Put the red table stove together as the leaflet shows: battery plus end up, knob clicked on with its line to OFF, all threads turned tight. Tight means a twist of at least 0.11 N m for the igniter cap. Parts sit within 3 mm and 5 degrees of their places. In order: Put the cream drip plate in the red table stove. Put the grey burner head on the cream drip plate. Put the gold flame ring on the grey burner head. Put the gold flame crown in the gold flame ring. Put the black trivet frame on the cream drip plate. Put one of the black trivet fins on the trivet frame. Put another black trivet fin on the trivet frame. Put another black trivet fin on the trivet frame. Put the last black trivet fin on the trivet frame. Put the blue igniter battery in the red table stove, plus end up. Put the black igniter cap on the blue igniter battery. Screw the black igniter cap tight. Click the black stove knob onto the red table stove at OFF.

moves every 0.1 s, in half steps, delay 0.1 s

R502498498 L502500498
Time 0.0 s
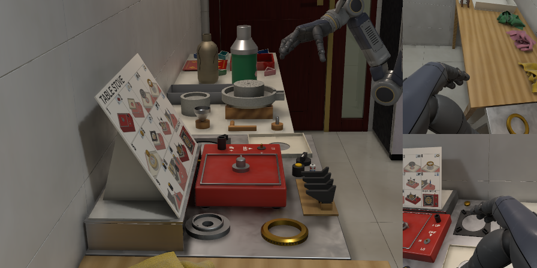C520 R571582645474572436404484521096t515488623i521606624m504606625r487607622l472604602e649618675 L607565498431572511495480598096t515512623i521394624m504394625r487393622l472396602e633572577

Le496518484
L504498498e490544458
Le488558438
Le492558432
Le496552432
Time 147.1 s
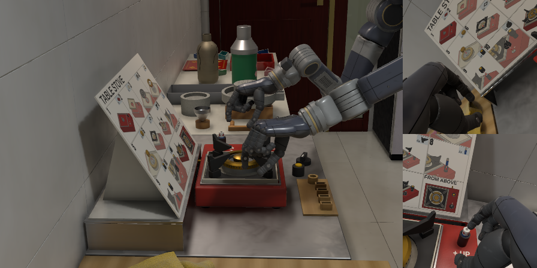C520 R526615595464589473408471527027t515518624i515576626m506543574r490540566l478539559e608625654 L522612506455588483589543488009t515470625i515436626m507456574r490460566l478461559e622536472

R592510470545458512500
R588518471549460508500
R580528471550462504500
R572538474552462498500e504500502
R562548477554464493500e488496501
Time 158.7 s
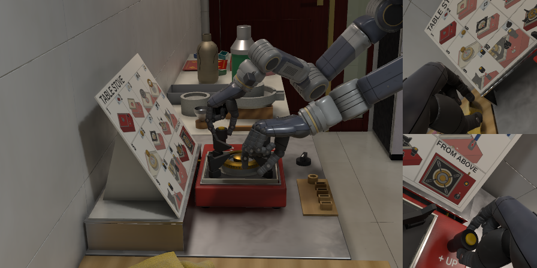C520 R508624599499600500408499539015t515526624i515568625m506545563r490542556l478541551e577603647 L522612506455588483589543488009t515470625i515436626m507456574r490460566l478461559e622536472

R502498504502604502500e473448414
R502498504502602500500
R502498502500598500500
R504498502500580502500
R504498502500556502500
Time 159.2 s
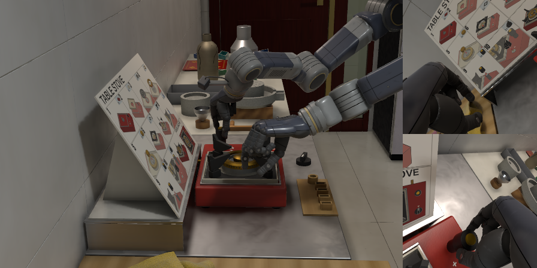C520 R508624599500600502473498596015t516526624i515568625m506545563r490542556l478541551e572588624 L522612506455588483589543488009t515470625i515436626m507456574r490460566l478461559e622536472

R504498502500540500500
R504498502500536500500t499513496r500501500l500501500
R504498502500536500500
R504498502500534500500
R504498504498520500500
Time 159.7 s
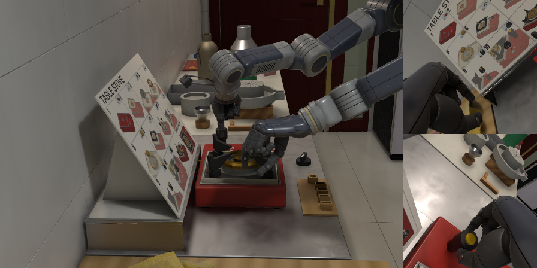C520 R508624599501600503508497600015t515526624i515568625m506545563r490543556l478542551e571572613 L522612506455588483589543488009t515470625i515436626m507456574r490460566l478461559e622536472

R506498503498506500500
hold
hold
Rt500510498i502489497
R504496502t500504499i501496499
R504498502498486500500t500499500i500501500
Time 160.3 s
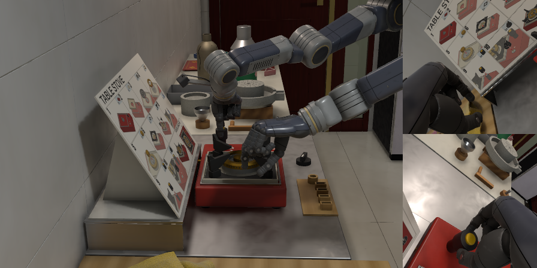C520 R508624599501600503512497599016t515526624i516568625m506545563r490543556l478542551e571569612 L522612506455588483589543488009t515470625i515436626m507456574r490460566l478461559e622536472

R504498502498470500500t499498500i499502500
R502500504498454500500t499496500i499502500
R502500504500442500500t500496500i500503500
R502500504500436500500t500495500i500504500m500499505r500499504l500500502
R502500504500424500500i500503500m500500506l501498505e510562569
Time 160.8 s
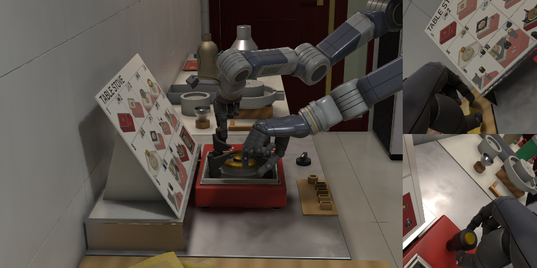C520 R508624599500600503474497597022t515522624i515573625m506545563r490543556l478542551e573590625 L522612506455588483589543488009t515470625i515436626m507456574r490460566l478461559e622536472

R502500502498410500500i500501500m500500506r500497504l501497504
R502500502498402498500m500500506r500499505l501498504
R502498502500400498500m500499505r500499505l500500503
R502498502500400500500r500500504l500500503e521538583
R502498500498398500500m500500502
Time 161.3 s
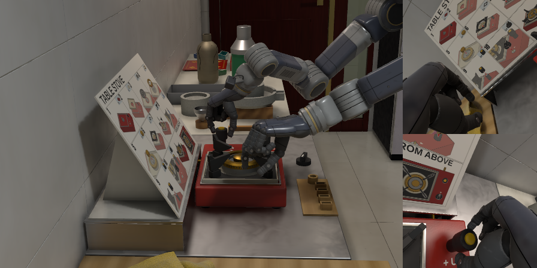C520 R508624599499600502414498551025t515519624i515575625m506544572r490540564l479539557e577602643 L522612506455588483589543488009t515470625i515436626m507456574r490460566l478461559e622536472

R502498502498398498500r500500501
R502498502500400500500l501500501
R502498502500400500500
R502498502498398498500e494484545
R500498502498398498500
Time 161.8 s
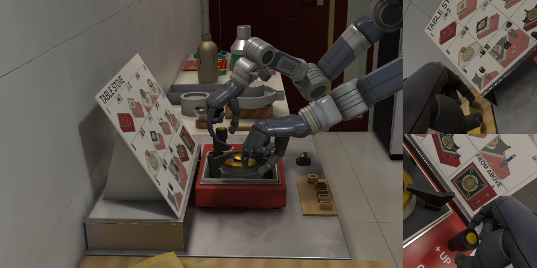C520 R509624599499600501408499460025t515519624i515575625m506544574r490540566l479539559e582607660 L522612506455588483589543488009t515470625i515436626m507456574r490460566l478461559e622536472

R498498504498400498500
R498498502498400498500
R500498502498400498500
R502496502498402500500
R502496502498404500500
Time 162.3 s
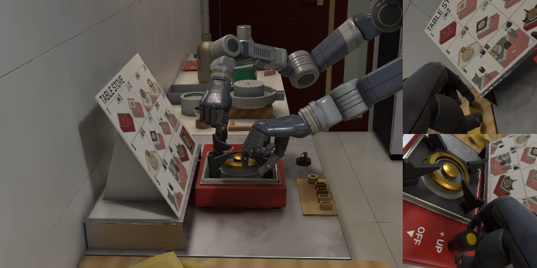C520 R508624599500600500478500402025t515519624i515575625m506544574r490540566l479539560e573596663 L522612506455588483589543488009t515470625i515436626m507456574r490460566l478461559e622536472

R502498500498418500500
R502498500498438500500
R502498502500448500500
R504498504500452500500
R506498503500462500500
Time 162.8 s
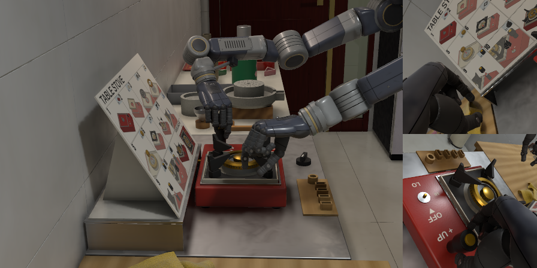C520 R508624599501600499550499413025t515519624i515575625m506544574r490540566l479539560e562573644 L522612506455588483589543488009t515470625i515436626m507456574r490460566l478461559e622536472

R506498503500480500500
hold
hold
hold
hold
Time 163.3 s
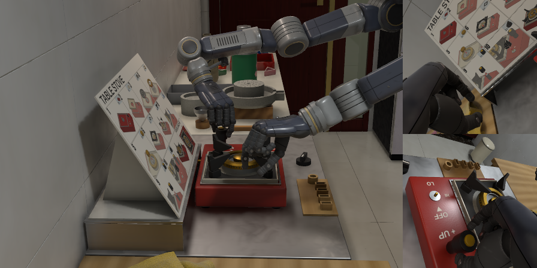C520 R508623599501600499561498421025t515519624i515575625m506544574r490540566l479539560e561568639 L522612506455588483589543488009t515470625i515436626m507456574r490460566l478461559e622536472

Rt500503500i500497500
Rt500510500i500490500
Rt500504500i500496500
Rt500499500i500498500
Rt500502499i500497499
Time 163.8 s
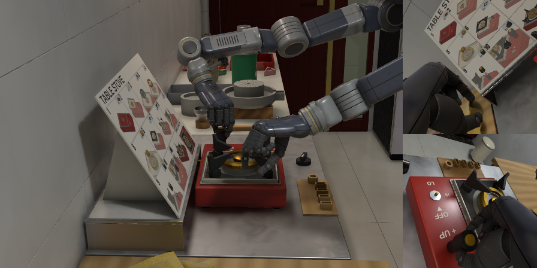C520 R508624599501600499561499421019t515523624i515570626m506544574r490540566l479539560e561568639 L522612506455588483589543488009t515470625i515436626m507456574r490460566l478461559e622536472

Rt501508498i501491498m500500498r500500499l500500499
Rt501514497i502486496m500500497r500500497l500500497
Rt501514497i502486496m500500497
R504498504500502500500t501514497m500500497r500500497l501500497
R502500502500518500500m500500497r500500497l501501498
R502500502500536500500m500500497l501501498
R502498504500546502500i501487497m500500497r500500497l500500498
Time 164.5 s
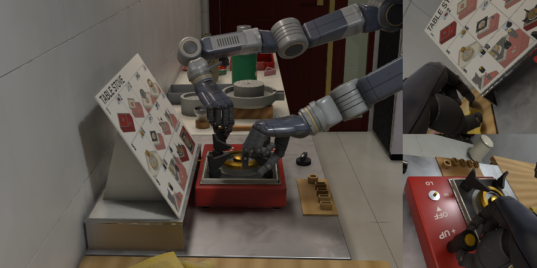C520 R508624599501600499553499415016t515524624i516567625m507544569r490540561l479540555e562576646 L522612506455588483589543488009t515470625i515436626m507456574r490460566l478461559e622536472

R502498504500550502500e521560562
R502500502500562500500m500500497r500501497l500500498
R502500502500580500500
R502500502500592502500m500500497r500501498l500501498
R504500502500600502500
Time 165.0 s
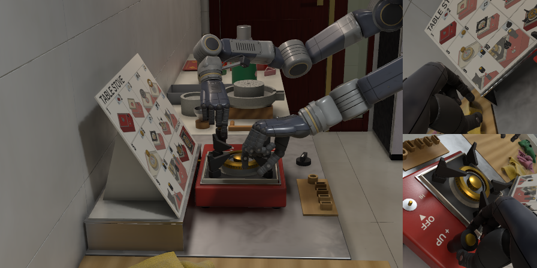C520 R508624599500600500496500400016t515525624i515567625m507544565r490541558l479540553e572594662 L522612506455588483589543488009t515470625i515436626m507456574r490460566l478461559e622536472

R504500502500604502500
R502500502500604500500m500501499r499501499l500501499
R502500502500604500500
R504500502500606502500e510520477
R504500502502606502500i502485496r500502499
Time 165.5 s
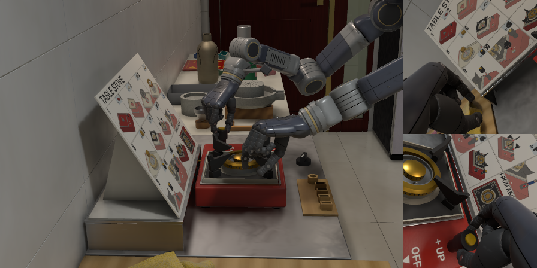C520 R508624599499600500416499446016t515525624i515568625m507545563r490542556l478542551e581606663 L522612506455588483589543488009t515470625i515436626m507456574r490460566l478461559e622536472

R502500502502604500500
R502500502500604500500
R504500502502606500500
R504500502502606500500
R504500502502606500500e471450412
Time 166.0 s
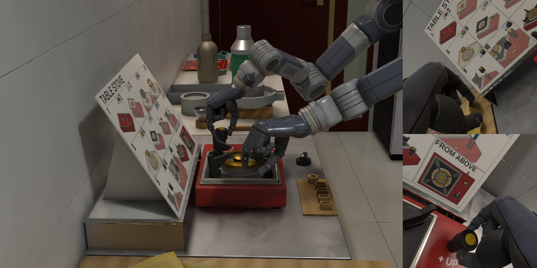C520 R508624599499600501408498540016t516525624i515568625m507545563r490543556l478542551e576602645 L522612506455588483589543488009t515470625i515436626m507456574r490460566l478461559e622536472

R504498502502604500500
R504498502502598500500
R504498502500588502500
R504498502500566502500
R504498502500546500500t499512497
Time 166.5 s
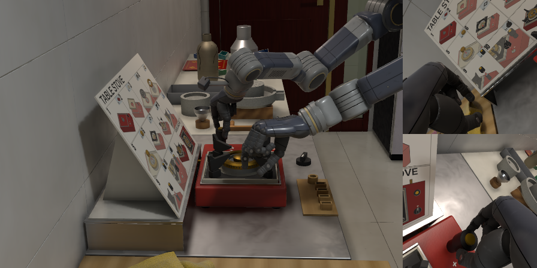C520 R508624599499600502474498596016t516525624i515567625m507545563r490543556l478542551e572587623 L522612506455588483589543488009t515470625i515436626m507456574r490460566l478461559e622536472

R504498502500538500500
R502498502500536500500
R502498500500536500500
R504498502498526500500
R506498501
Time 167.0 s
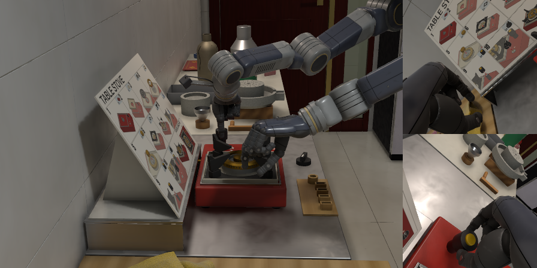C520 R508624599501600503506497600016t515525624i515567625m507545563r490543556l478542551e571573614 L522612506455588483589543488009t515470625i515436626m507456574r490460566l478461559e622536472

R506498501498502500500
hold
Ri502486496
Rt499506499i501493499
R504496502t500499500i500501500
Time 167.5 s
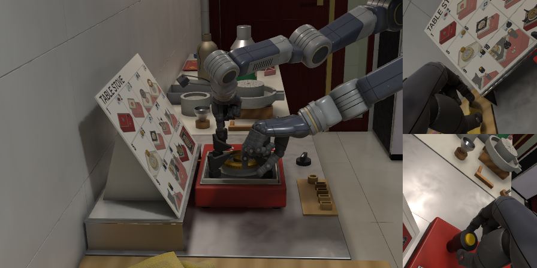C520 R508624599501600503512497599016t515525624i515567625m507545563r490543556l478542551e571570613 L522612506455588483589543488009t515470625i515436626m507456574r490460566l478461559e622536472

R504496502500490500500t500498500i500502500
R502500502500478500500t500497500i500502500
R502502504498462500500t500496500i500502500
R502500504498446500500i500505500m500499503r500498502l500499502
R502500504500438500500t499497500m500499507r500499504l500499503
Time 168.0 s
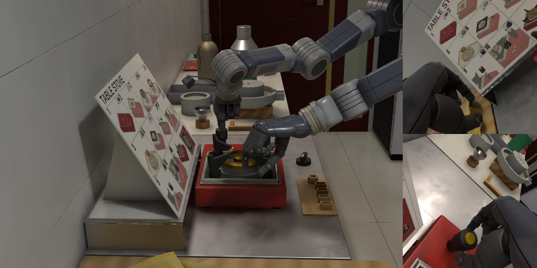C520 R508624599500600502485498599023t515521624i515572626m507544563r490543556l478541551e571584621 L522612506455588483589543488009t515470625i515436626m507456574r490460566l478461559e622536472

R502500502500430500500m500498507r500498507l501497504e507560564
R502498500498416500500m500500506l501499505
R504498502498404498500i500499500m500500505r500500504
R504498502500400498500r500500502l500500503
R502498502500400500500r500500502
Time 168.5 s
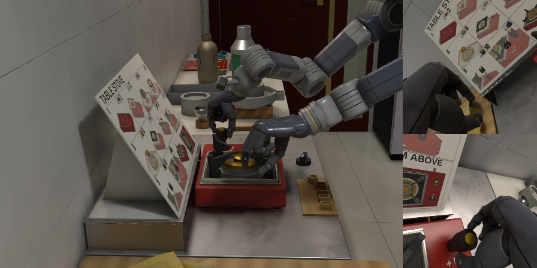C520 R508624599499600502418498558025t515519624i515575626m507543573r490541564l479540557e576601642 L522612506455588483589543488009t515470625i515436626m507456574r490460566l478461559e622536472

R502498502498400500500l500500502e523532582
R502498502498398500500
R502498502500398500500r500499501
R502498502500400498500
R500500502498400498500
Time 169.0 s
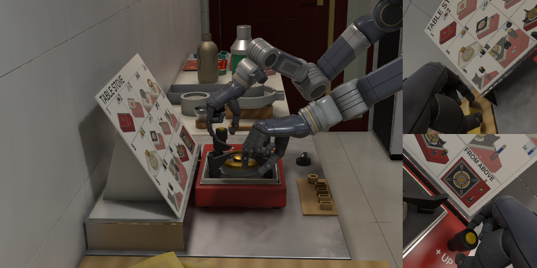C520 R509624599499600501403499476025t515519624i515574626m507543574r490541565l478539559e581607658 L522612506455588483589543488009t515470625i515436626m507456574r490460566l478461559e622536472

R500498502498398498500
R500498502498398498500
R500496502498400498500
R500498502498400498500
R500496502498400500500
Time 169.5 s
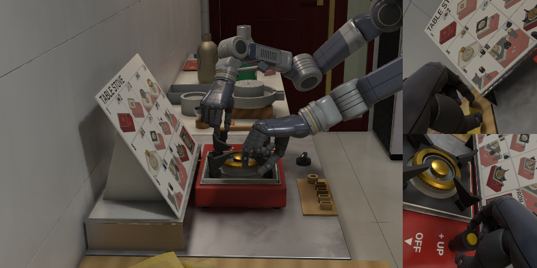C520 R509624599500600500471500404025t515519624i515574626m507543574r490540566l478540559e574598664 L522612506455588483589543488009t515470625i515436626m507456574r490460566l478461559e622536472

R502496502498402500500
R502496500498412500500
R502498500498430500500
R502498502500444500500
R502500504500450500500
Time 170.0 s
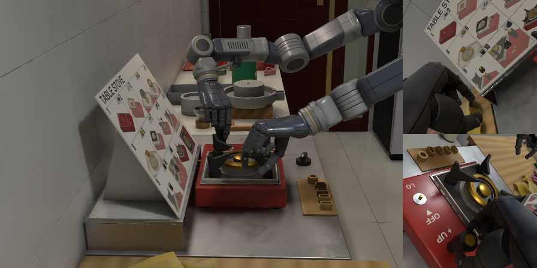C520 R508624599501600499538499408025t515519624i515574626m507543574r490540566l478540559e565583653 L522612506455588483589543488009t515470625i515436626m507456574r490460566l478461559e622536472

R504498504500456500500
R506498503500474500500
hold
hold
hold
